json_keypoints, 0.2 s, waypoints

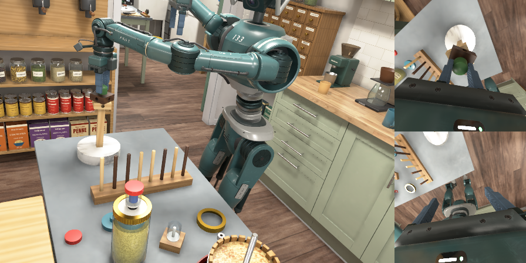R 315 -83 1292, 0 0 -100, 0 -100 0, 110. L 579 14 1077, 0 2 -100, -54 -84 -2, 33. Base. Camera 637 1122 1518, -33 -82 -46, -94 29 16
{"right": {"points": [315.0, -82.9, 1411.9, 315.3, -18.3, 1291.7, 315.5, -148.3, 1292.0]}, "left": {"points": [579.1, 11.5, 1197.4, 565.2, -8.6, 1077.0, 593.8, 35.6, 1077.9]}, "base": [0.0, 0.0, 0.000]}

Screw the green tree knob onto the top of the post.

{"right": {"points": [314.9, -83.1, 1411.9, 315.2, -18.5, 1291.7, 315.5, -148.5, 1292.1]}, "left": {"points": [579.7, 13.2, 1197.4, 561.4, -13.5, 1077.6, 596.1, 40.0, 1077.3]}, "base": [-0.1, -0.1, 0.000]}
